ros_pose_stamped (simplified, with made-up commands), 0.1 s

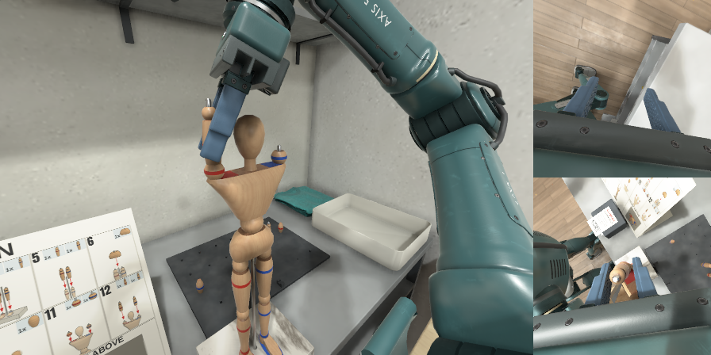R 324 -167 414, 14 39 -91, 93 -36 -1, 30. L 182 511 101, 1 0 -100, 99 10 1, 66. Base. Head -40 20. Camera 101 -60 463, 72 -60 -34, -64 -77 0
right_pose: {position: {x: 0.3237, y: -0.1674, z: 0.4142}, orientation: {x: -0.807, y: -0.552, z: -0.169, w: 0.124}}
right_gripper: {position: 0.0296}
left_pose: {position: {x: 0.1821, y: 0.5114, z: 0.1014}, orientation: {x: 0.670, y: 0.743, z: 0.005, w: 0.003}}
left_gripper: {position: 0.0656}
base: {forward: 0.0000, left: 0.0000, turn_left: 0.000}
head: {pan: -0.699, tilt: 0.349}

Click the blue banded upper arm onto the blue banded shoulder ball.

right_pose: {position: {x: 0.3232, y: -0.1696, z: 0.4185}, orientation: {x: -0.807, y: -0.552, z: -0.169, w: 0.123}}
left_pose: {position: {x: 0.1820, y: 0.5114, z: 0.1013}, orientation: {x: 0.669, y: 0.743, z: 0.005, w: 0.003}}
head: {pan: -0.699, tilt: 0.350}
